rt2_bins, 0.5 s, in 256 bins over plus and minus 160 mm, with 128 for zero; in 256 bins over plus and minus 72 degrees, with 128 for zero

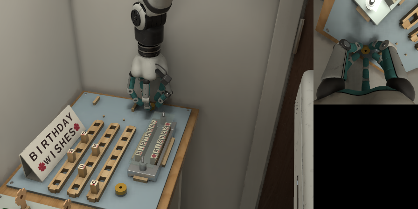R 512 -352 32, 0 0 -100, 98 -18 0, 36, tips 0 -26 147, 24 -8 147, 15 21 147, -15 21 147, -25 -8 146. Base. Camera 234 445 597, 25 -78 -57, -95 -31 0

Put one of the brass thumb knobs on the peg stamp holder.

0 127 128 118 128 128 128 197 128 128 128 128 128 128 128 128 128 128 128 128 128 128 128 128 128 128
